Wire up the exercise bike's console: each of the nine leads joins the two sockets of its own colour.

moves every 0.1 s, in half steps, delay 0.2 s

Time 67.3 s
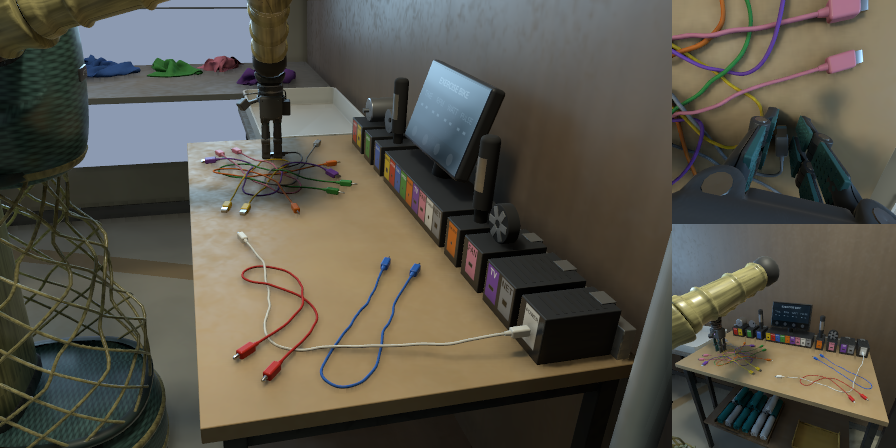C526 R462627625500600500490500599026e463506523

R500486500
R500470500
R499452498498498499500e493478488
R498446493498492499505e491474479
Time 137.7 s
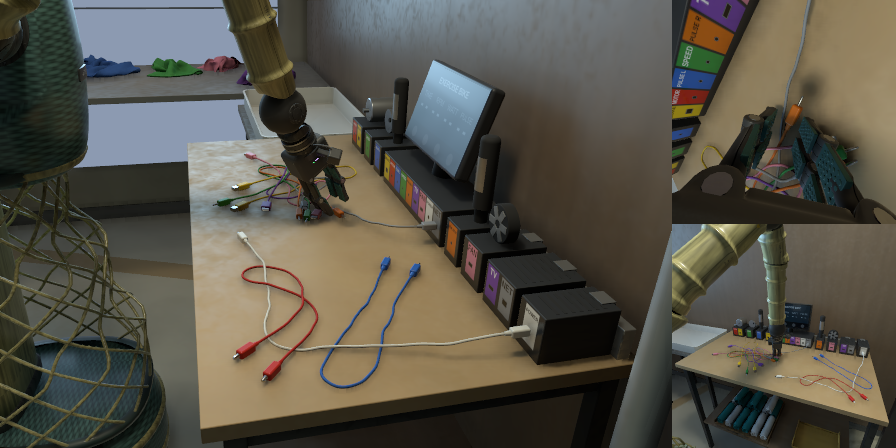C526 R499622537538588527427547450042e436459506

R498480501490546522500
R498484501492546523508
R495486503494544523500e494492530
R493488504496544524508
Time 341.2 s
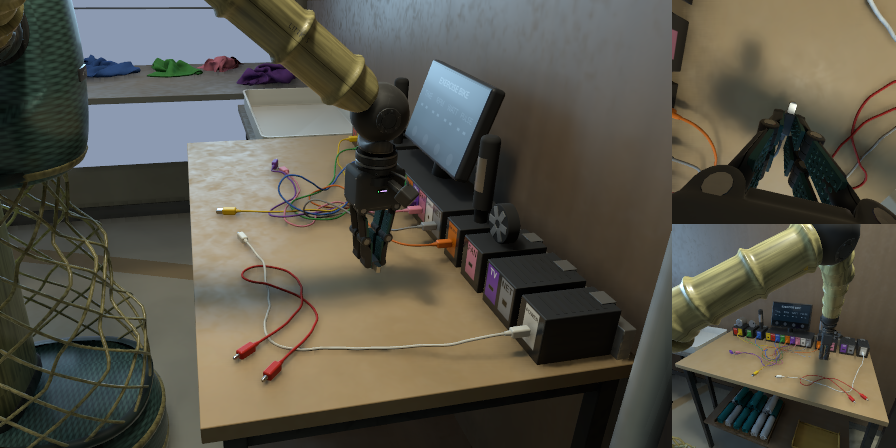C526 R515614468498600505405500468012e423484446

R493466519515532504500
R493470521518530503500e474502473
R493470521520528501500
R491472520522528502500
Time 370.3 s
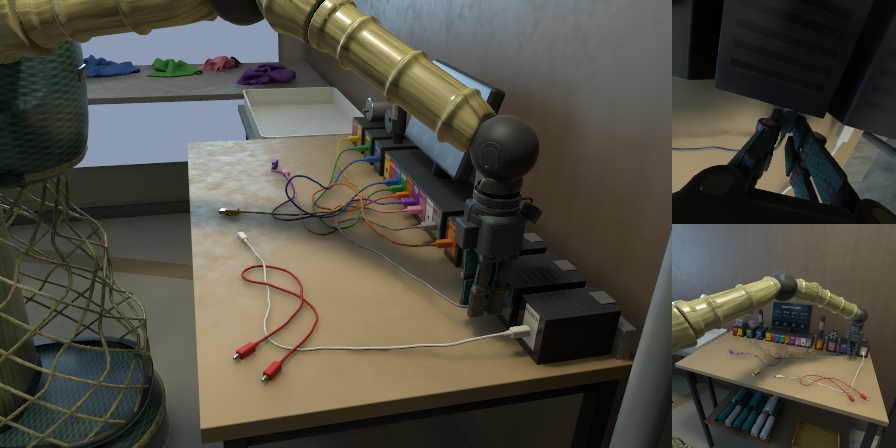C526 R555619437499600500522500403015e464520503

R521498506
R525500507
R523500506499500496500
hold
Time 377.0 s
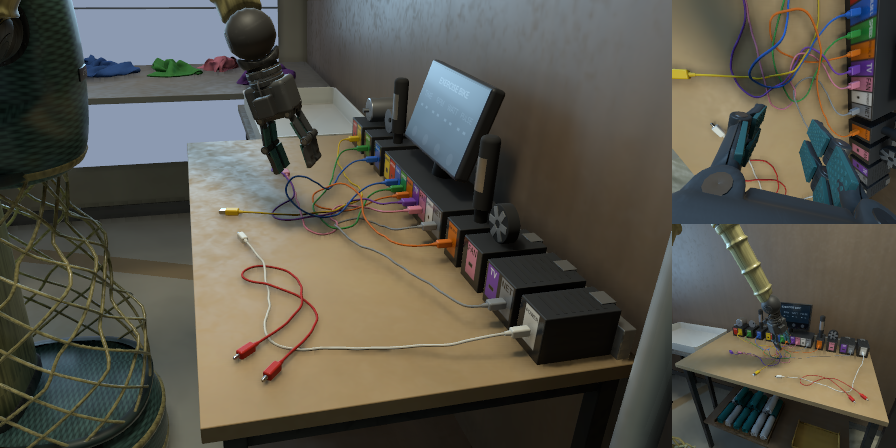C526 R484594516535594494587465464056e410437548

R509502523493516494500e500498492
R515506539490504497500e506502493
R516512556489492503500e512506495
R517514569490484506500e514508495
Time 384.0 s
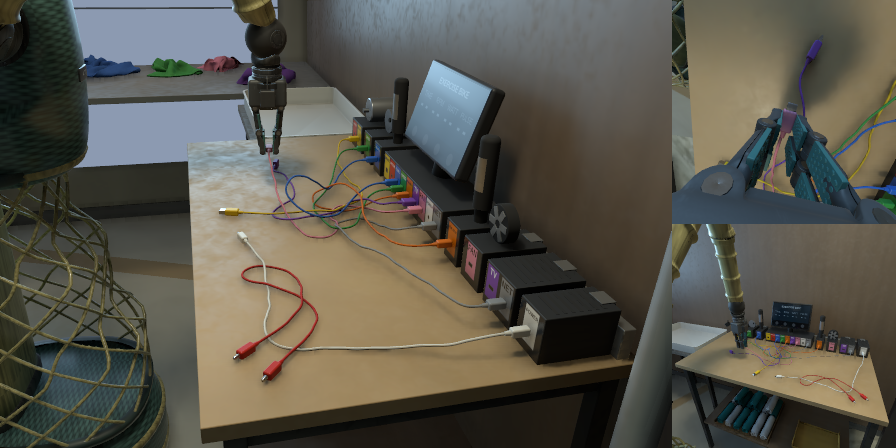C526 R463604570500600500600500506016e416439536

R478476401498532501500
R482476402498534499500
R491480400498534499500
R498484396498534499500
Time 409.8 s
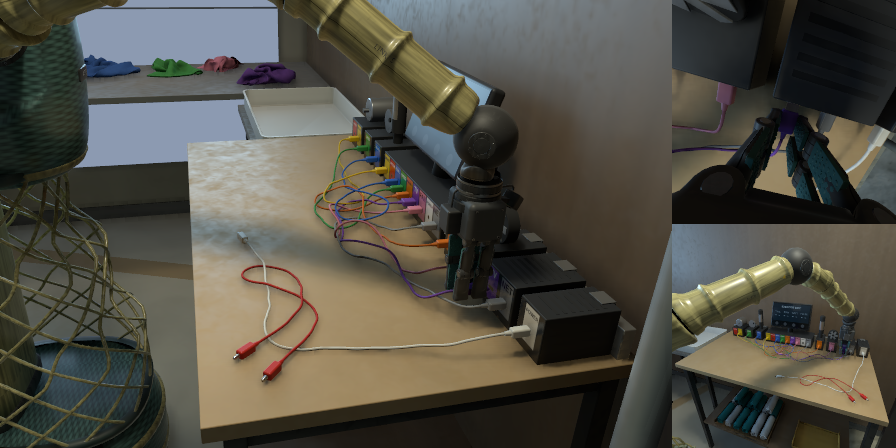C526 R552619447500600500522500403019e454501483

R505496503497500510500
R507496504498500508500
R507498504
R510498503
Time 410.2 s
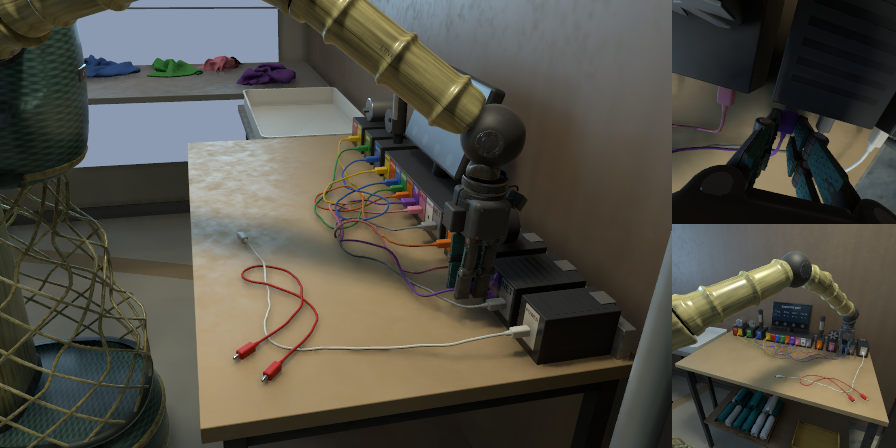C526 R553619447496600499522500403019e456505485

R515498504
R519496507
R523496508
R521496506
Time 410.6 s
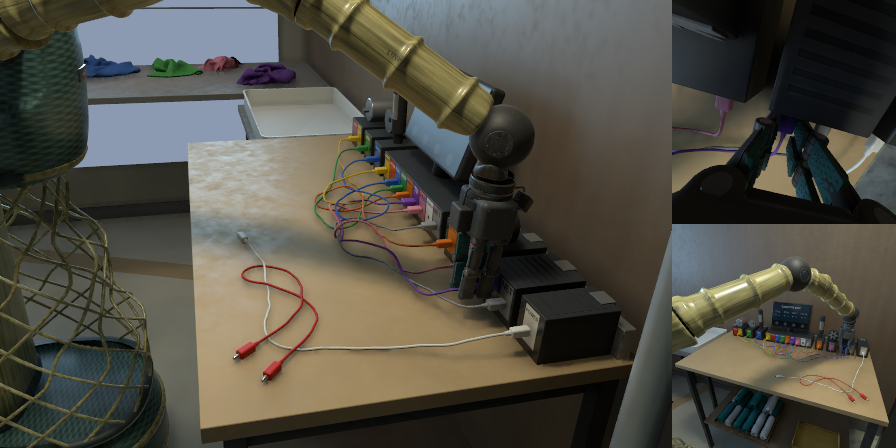C526 R554619448494600499522500403019e457509486

R519496507
R511496505
R505496503502500494500
R503496505
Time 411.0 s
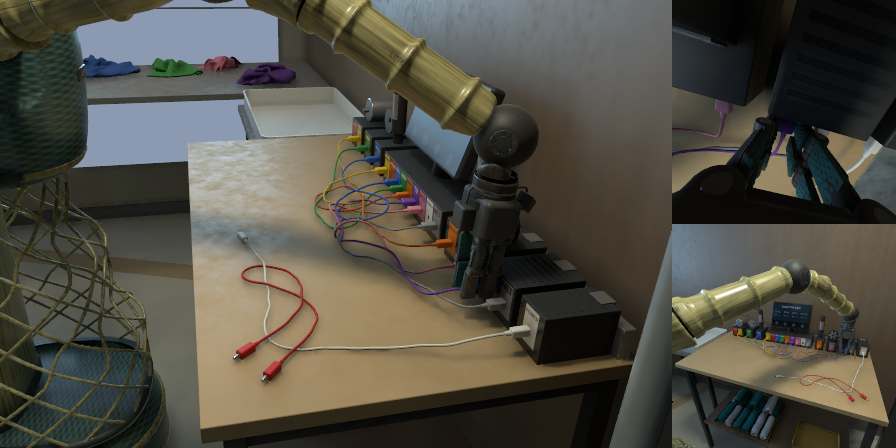C526 R555619448493600498522500403019e458510486

R503496505
R503496503
hold
R503496505501500498510
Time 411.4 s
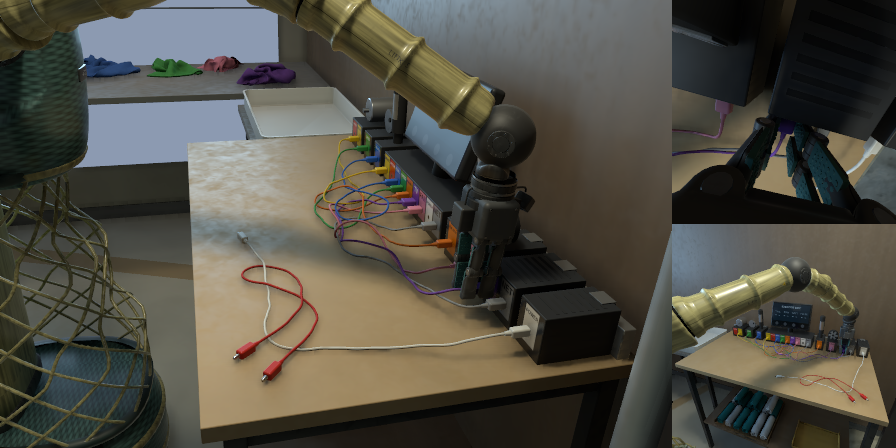C526 R555619448495600499522500403019e457508486

R501496502501500498506
R499498502
R498502499502500494500
R499502502503500490500
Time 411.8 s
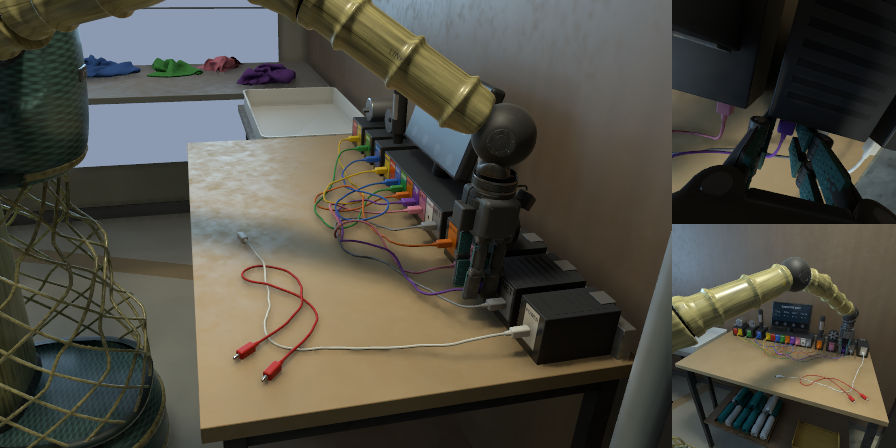C526 R555619448495600499522500403025e457508486

R498498501502500492500
hold
hold
R499500502500500500475
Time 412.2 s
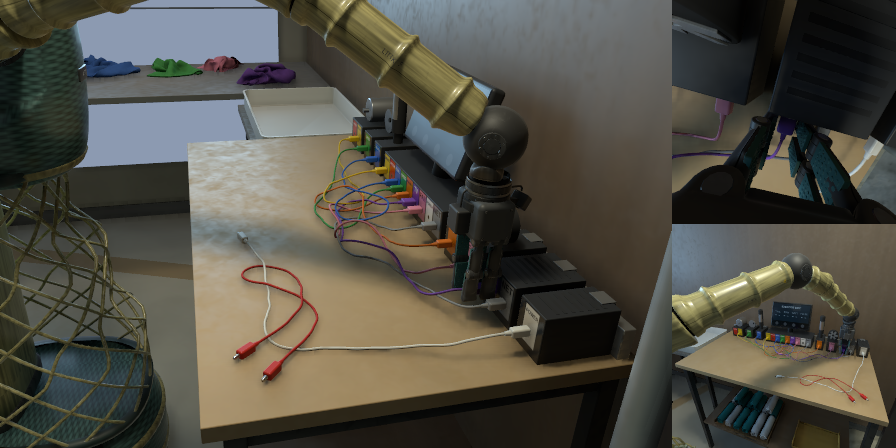C526 R555619448500600500522500403025e455505484

hold
hold
hold
R500498500
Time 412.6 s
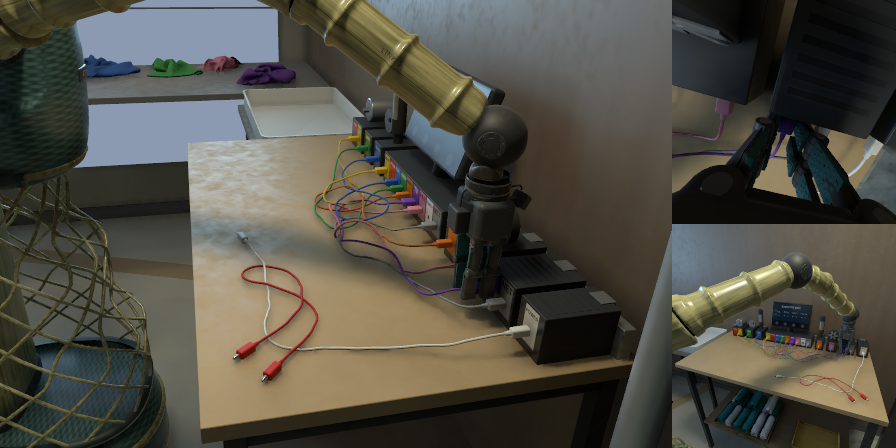C526 R555619448500600500522500403019e455505484

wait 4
R505498503
R511498505
R519498505
R523498506
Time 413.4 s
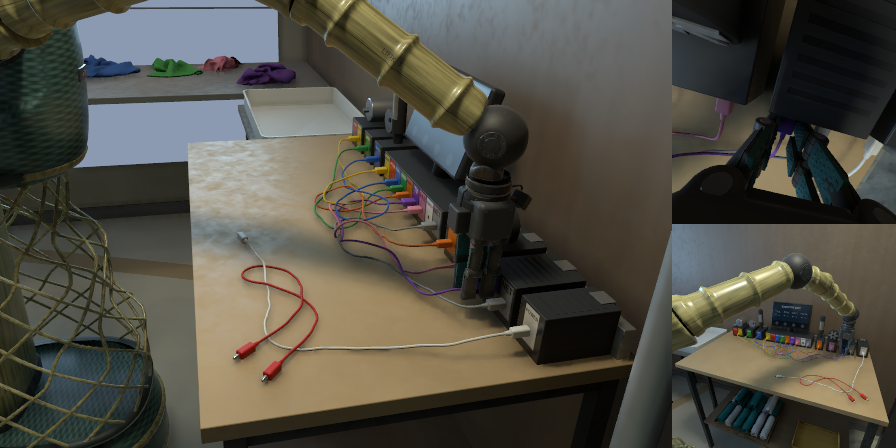C526 R555619448499600500522500403019e456506484

R523498506
R521498507
R509498504
R499498502
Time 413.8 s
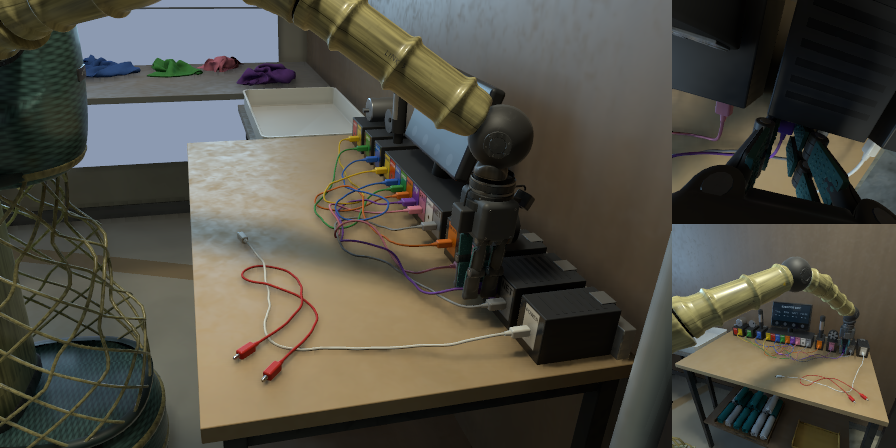C526 R556619448498600500523500403019e457508485

R498498501
hold
R499498504
hold
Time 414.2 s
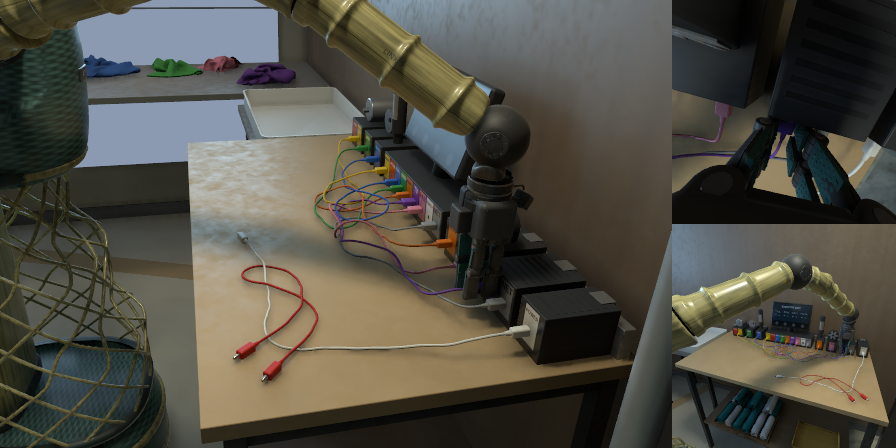C526 R556619448500600500522500402019e456506484

R499498504500498500510
R499498504500498500509
hold
hold
R500494500
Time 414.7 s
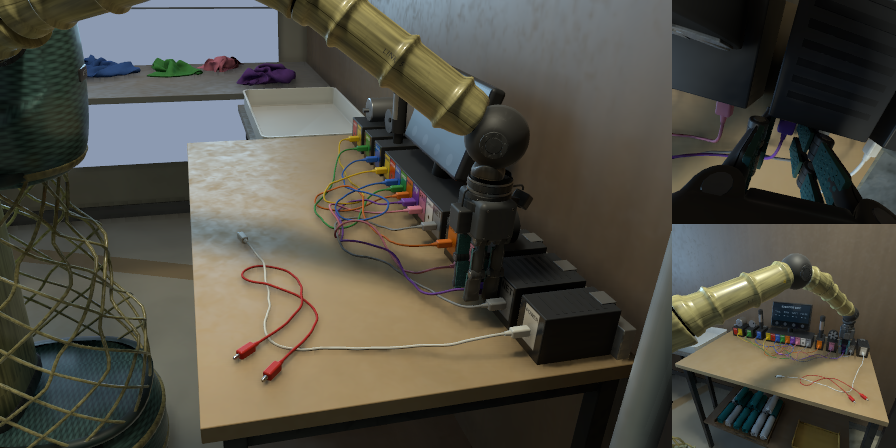C526 R556619448500600500523500403028e456505484

R498480499
R490464497500504500500
R470452494500518500503
R449446489500534500506
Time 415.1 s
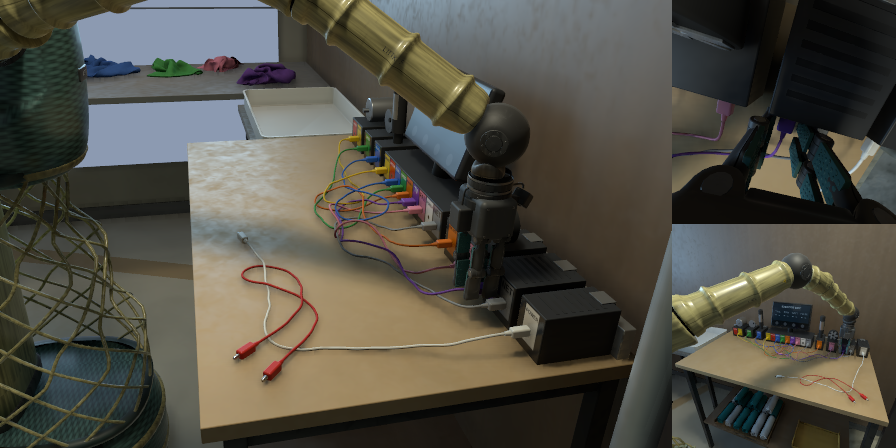C526 R555617448500600500522500403028e455502484

R426458481500556500500
R407476476500576500503e468418521
R400490472499584502500
R402494471499586502504
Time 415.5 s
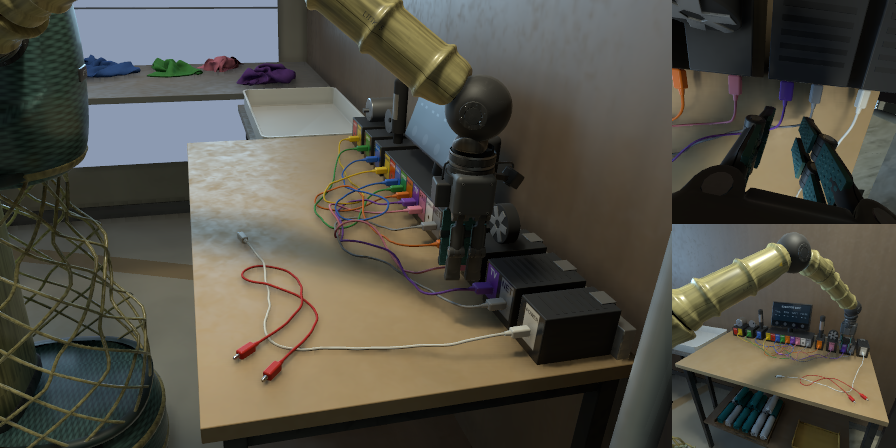C526 R543608444501600500490500400036e448485486

R405498469499588502500
R405502467499588502503
R407502468499586502500
R409502470499586502504
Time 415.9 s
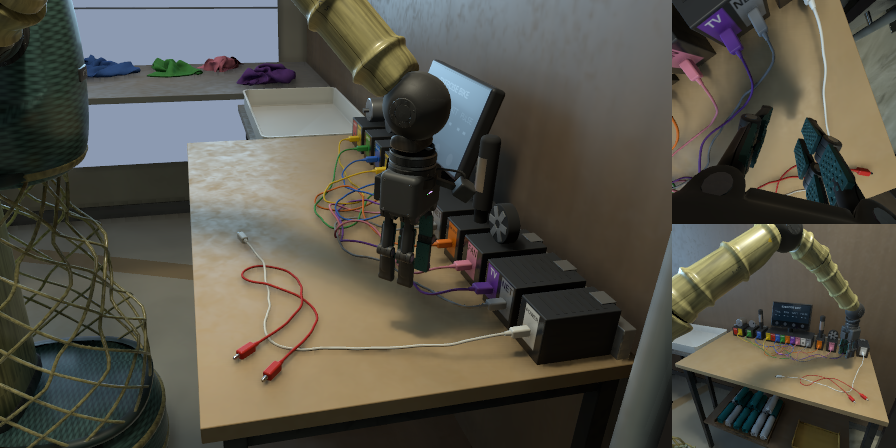C526 R522607438501600500432501427044e442473491

R409500470499586502500
R407500468499588502503
R409500468499586502500
R409502470501586502503e502492523
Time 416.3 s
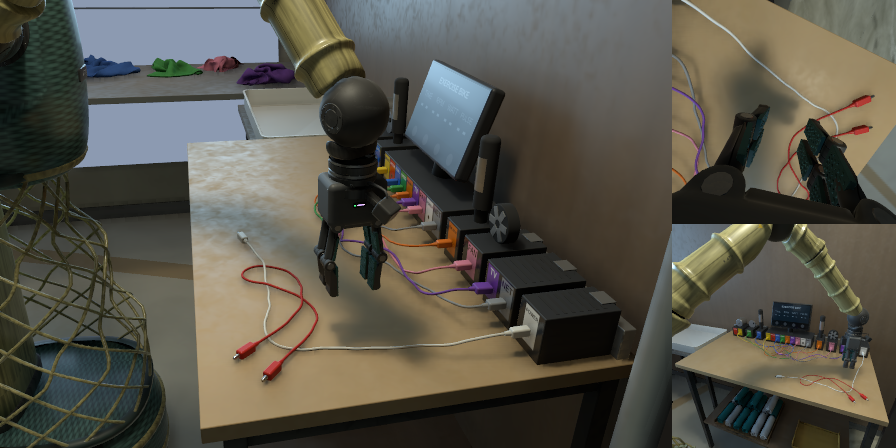C526 R501608431501600500401501484051e440468495

R409508470499582502500
R414516472499574502500
R437530480499552502500
R460538486500526500500
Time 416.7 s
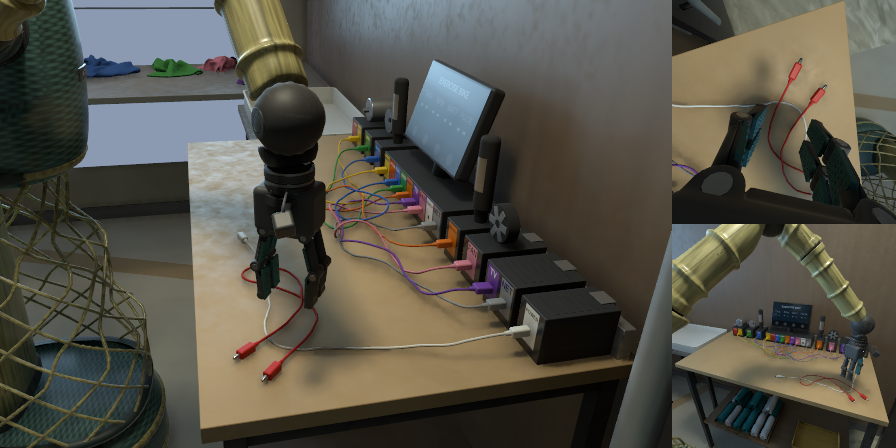C526 R482609424501600500411501546055e440466498

R481530493500510500500
R494514498
hold
hold
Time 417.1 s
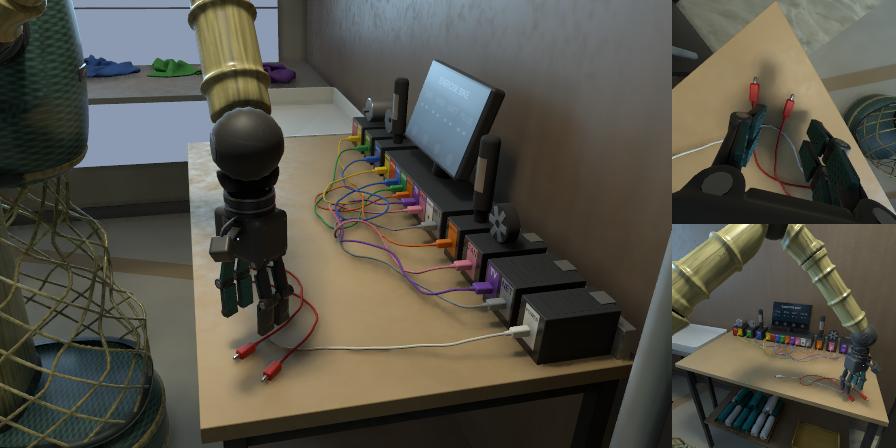C526 R474616421501600500422500562055e441469495

hold
hold
R498512499500500500470
R496524499500500500469
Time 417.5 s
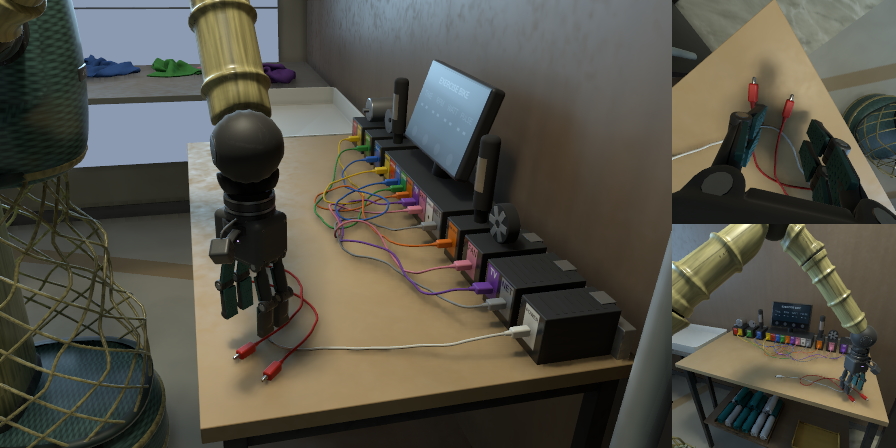C526 R474616421500600500421500562055e441469495

R495540497
R495546497500500500484
R496538499
R498522501
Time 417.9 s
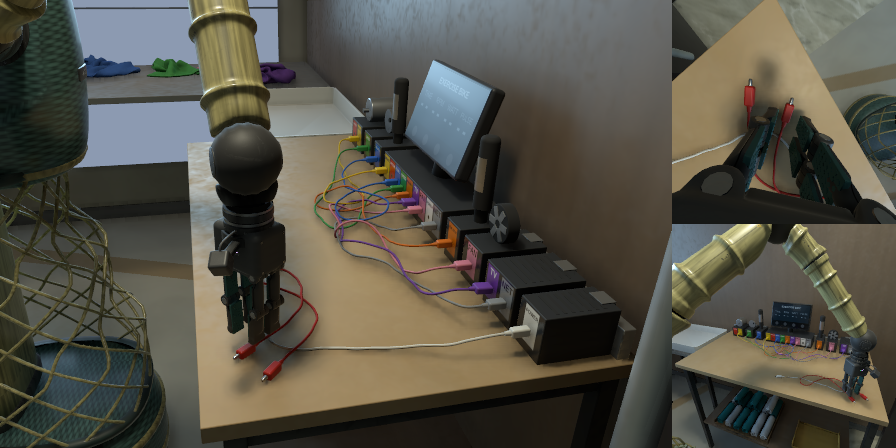C526 R473622421500600500422500562023e443473491

hold
R499500502
R499498502500500500477
hold
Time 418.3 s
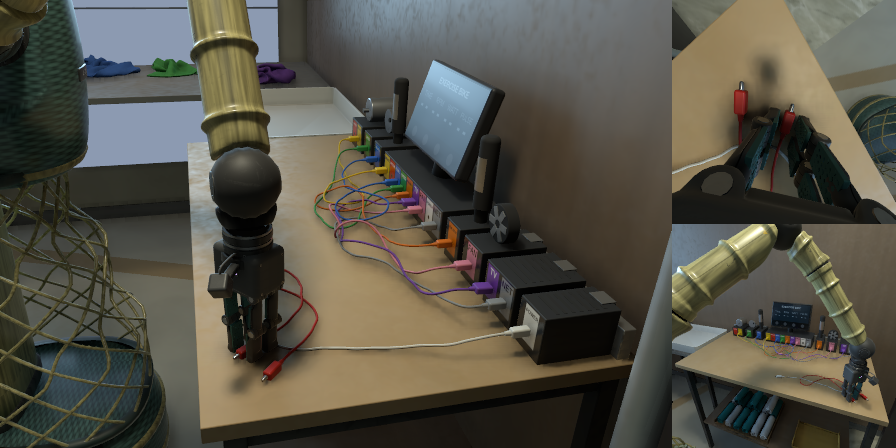C526 R473627421500600500421500562023e443475490

hold
hold
hold
hold
R504484507500496500500
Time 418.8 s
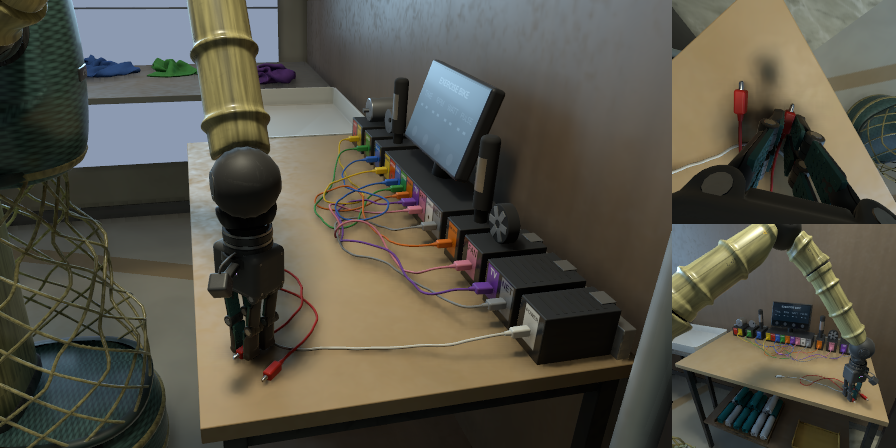C526 R473627421500600500421500562012e443475490

R508468519500492500500
R512444534500486500500
R512426549500480500500
R513422563500474500500
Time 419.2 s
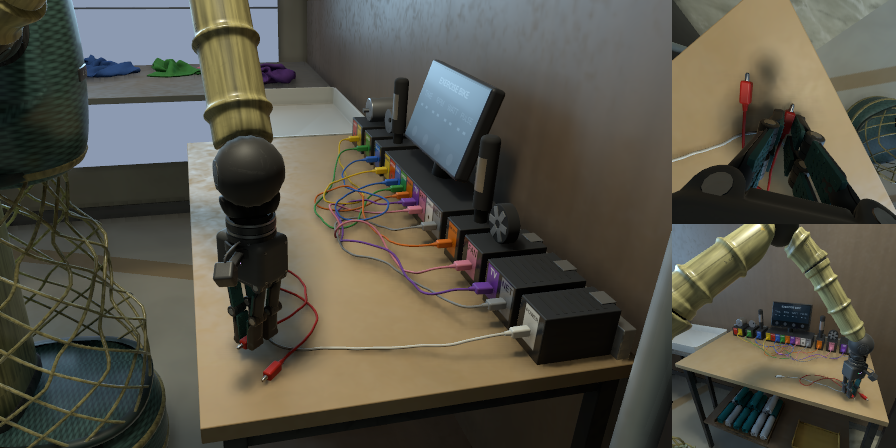C526 R475620424500600500418500557012e441470494

R507432576499468502500
R507442584499464502500
R504450590500462500500e467452564
R501452591502460501500e464452561
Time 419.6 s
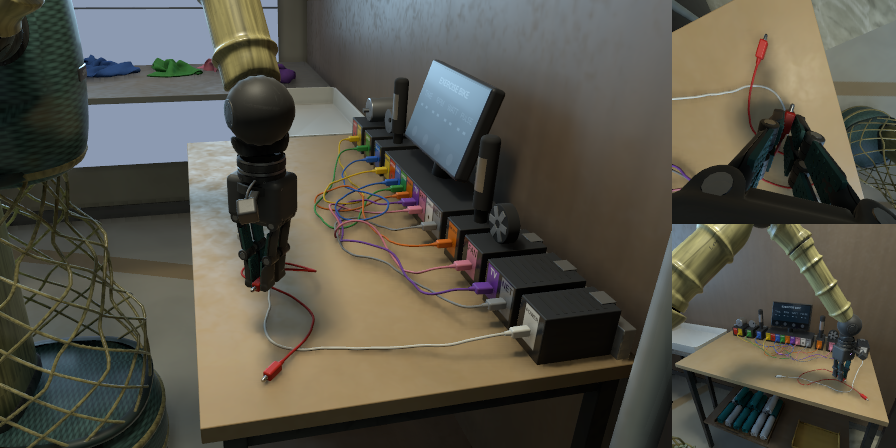C526 R477605440500600499407500537012e435457507

R501450593502460501500e461452556
R501450591501460502500e457454555
R503454594500460500500e455458552
R504462596502458501500
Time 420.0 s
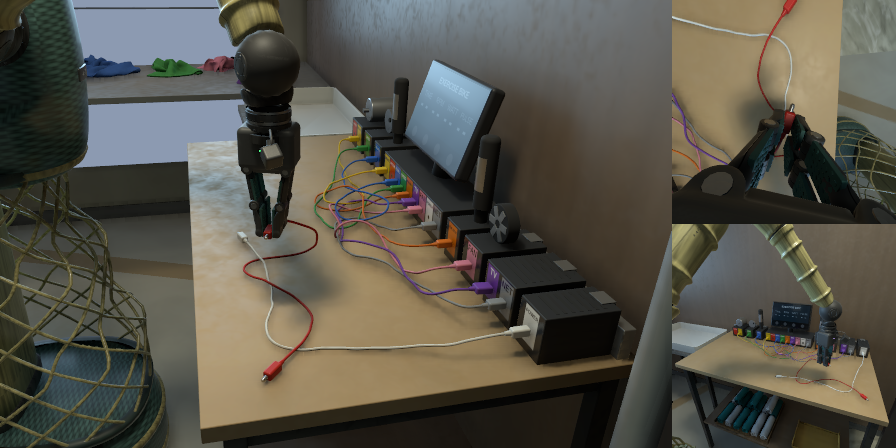C526 R477595460500600500400500507012e426447520

R506468597502458501500
R505480599502456501500
R507488601500454500500
R509492601500454500500
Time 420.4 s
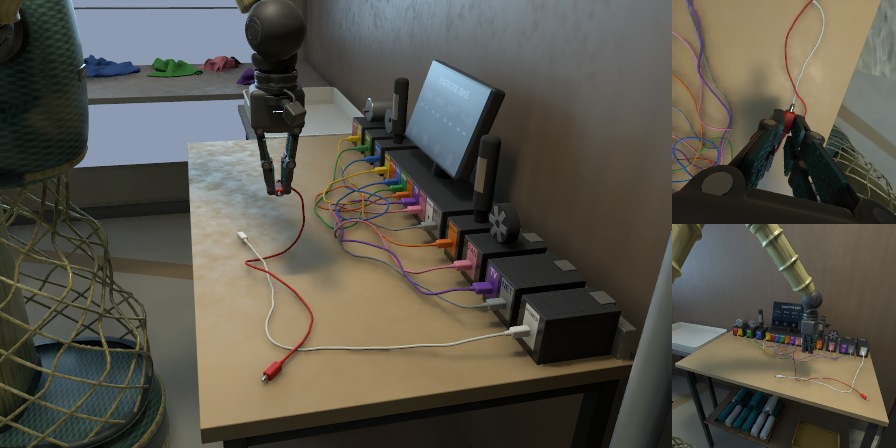C526 R479588481500600500403500475012e418440531

R508494603502452501500
R508498603502452501500
R509498601502452501500
R511500602502454501500
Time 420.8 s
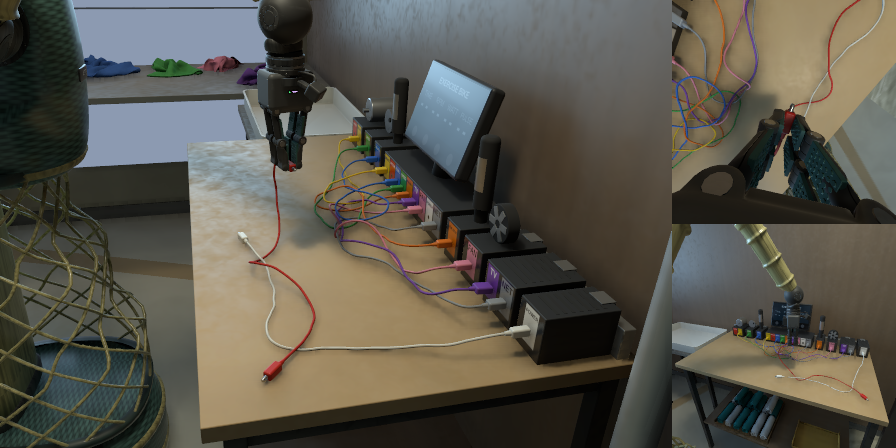C526 R481587503500600499418500443012e413437539

R513500602502454501500
R519506600502452501500
R526512598502452501500
R536520594502452501500
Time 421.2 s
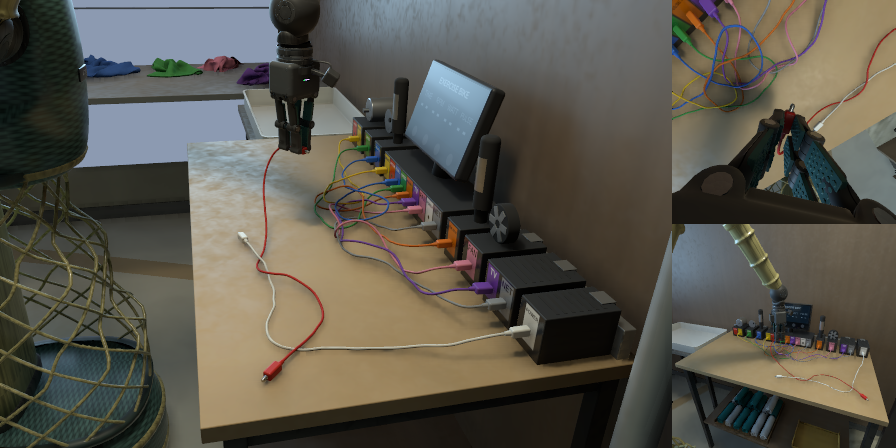C526 R484587525500600499443499418012e411437545

R543526590502452501500
R546528586502452499500
R548530585502452499500
R556534581502454499500
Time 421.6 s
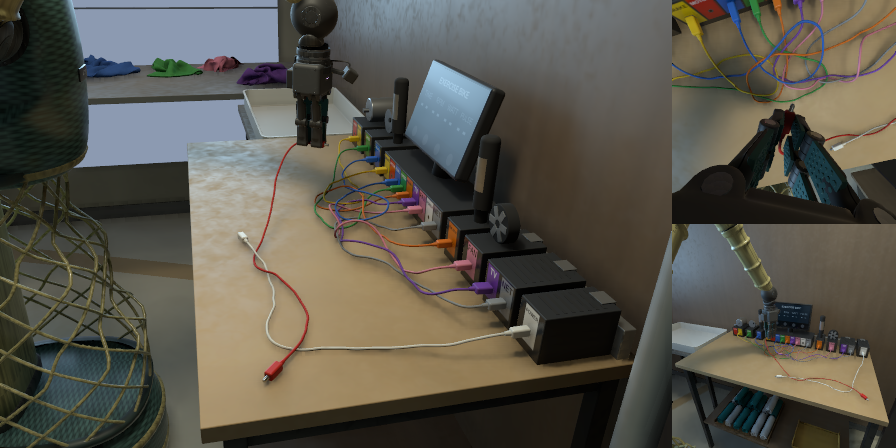C526 R493593544499600499477499403012e417442549

R565542575501458498500
R580550564501462498500
R588556552502468501500
R585564539502476499500
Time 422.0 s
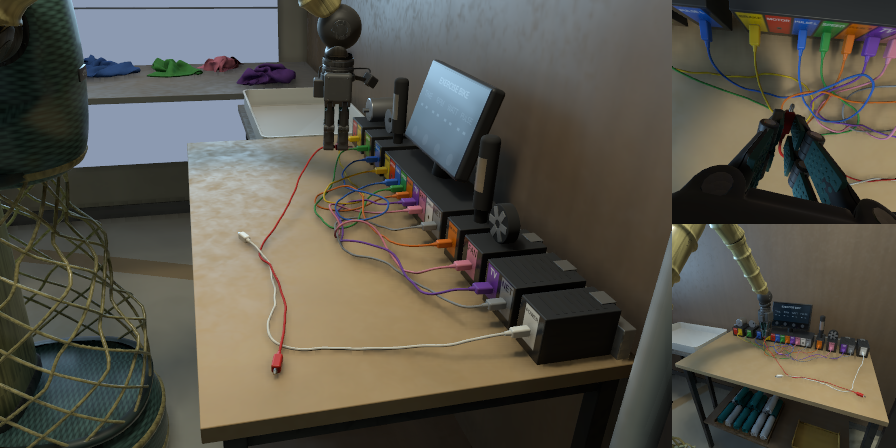C526 R507601561500600499509499400012e429454552

R573568527501484498500
R550562515501492498500
R527552507
R512532501
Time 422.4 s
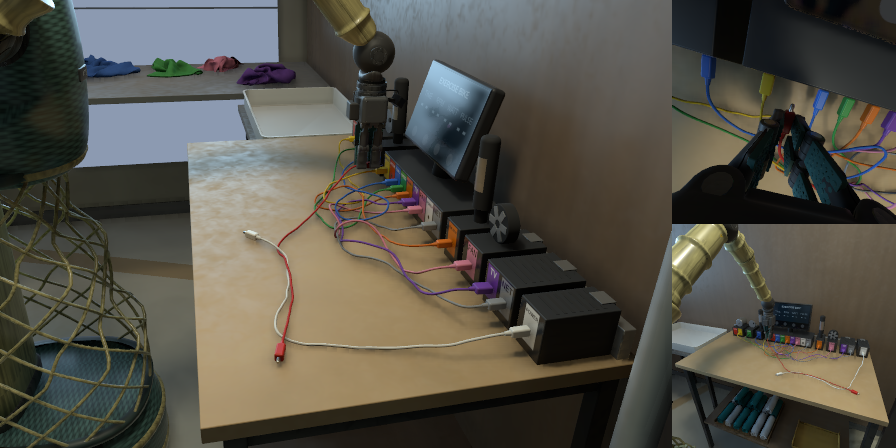C526 R523615567499600499523500403012e442470553

R504514499501500498500
hold
R498500499
hold
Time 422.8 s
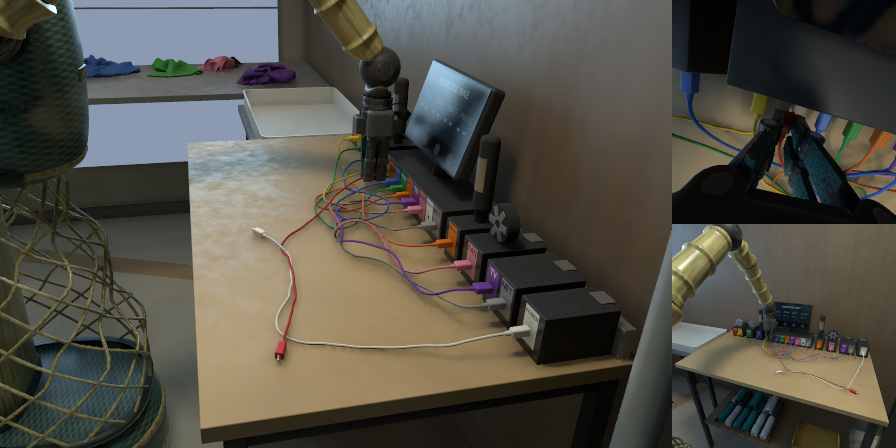C526 R524619568500600500523500403012e445474553

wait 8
R504498501
R508498500
R510498501
R510498503
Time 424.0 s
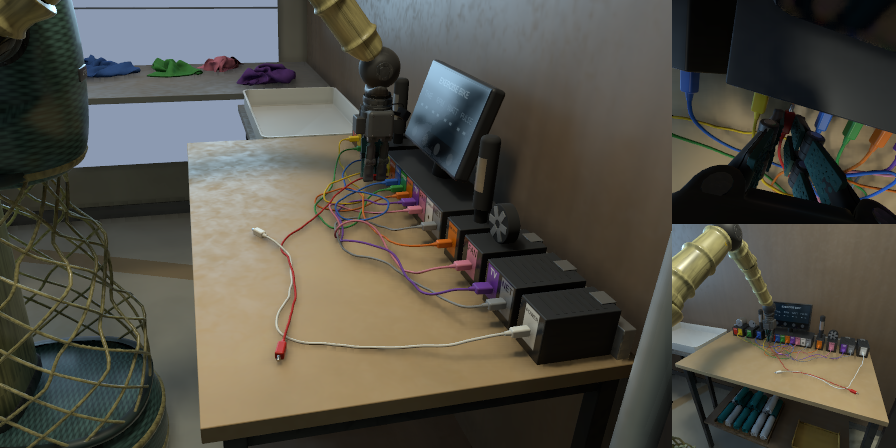C526 R525619567500600500523500403012e445474553

R514498504
R515500504
R521500506
R523502506
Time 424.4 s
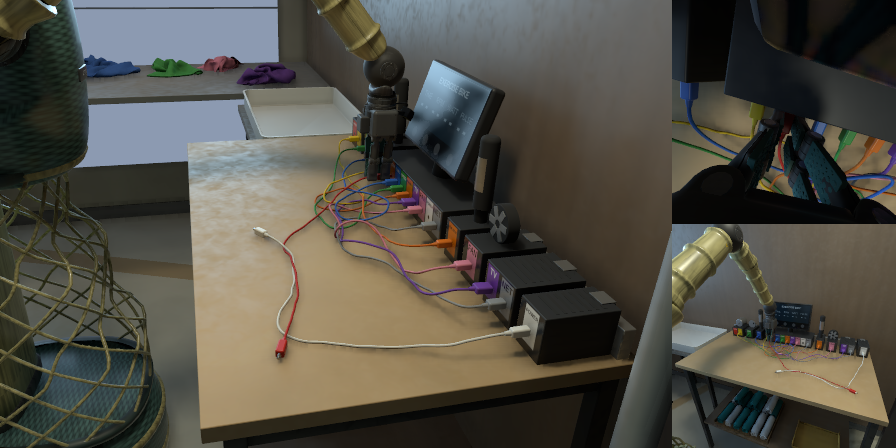C526 R527619568499600500523500403012e446475553

R517502505
hold
R506502502
R500502500
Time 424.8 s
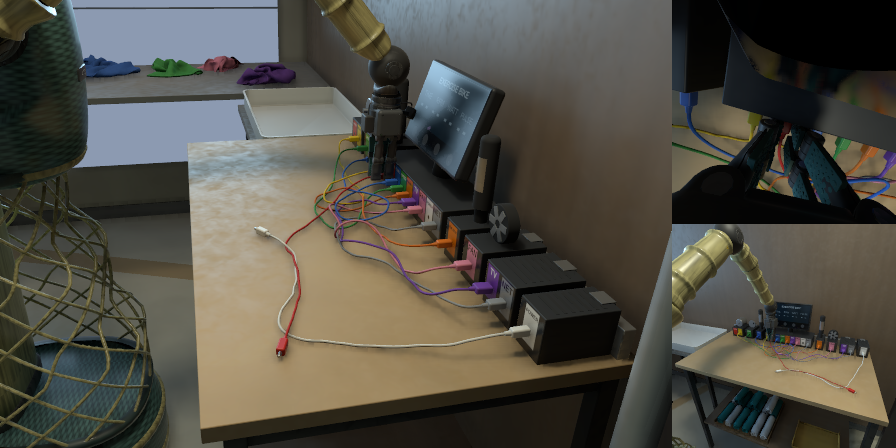C526 R529619568499600500523500403012e447477554

R498502501
hold
hold
R498500501500500500510
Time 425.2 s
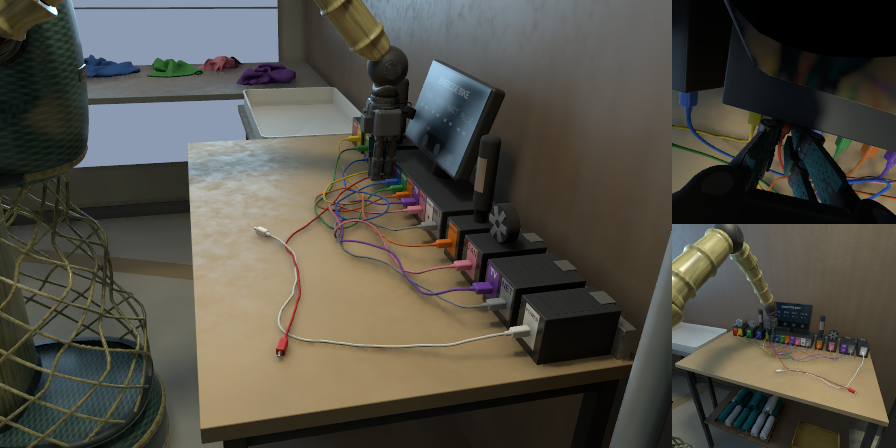C526 R528619568500600500523500403012e446476554

R498500501500500500509
hold
hold
R500490500
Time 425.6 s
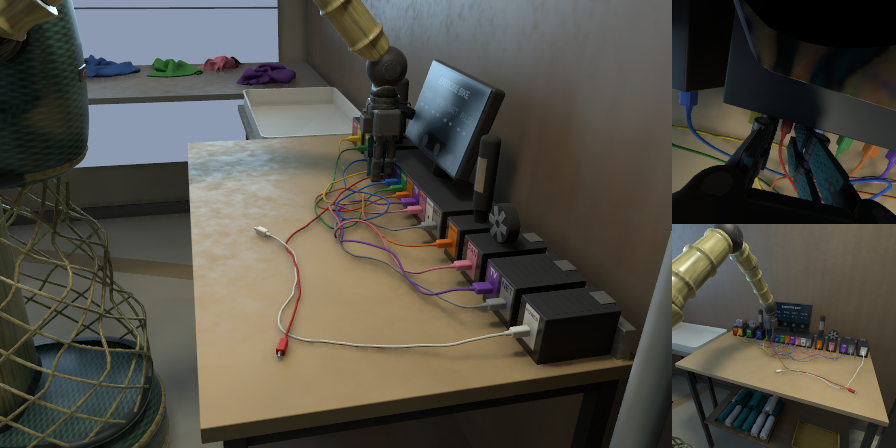C526 R528619568500600500523500403021e446476554

R496474499
R484458492500490500500
R461450482500474500503e469448477
R439454466500454500507
